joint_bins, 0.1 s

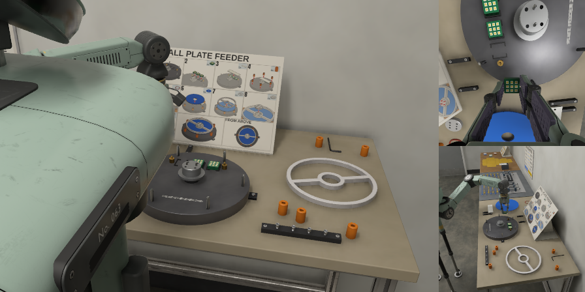R joints -55 113 82 98 66 95 52, 717 16 102, 0 1 -100, -99 14 0, 29. Torso joints 602. Base. Camera -221 -300 589, 88 13 -45, 17 -98 4

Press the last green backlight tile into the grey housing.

138 128 131 124 129 127 116 39 128 128 128 128
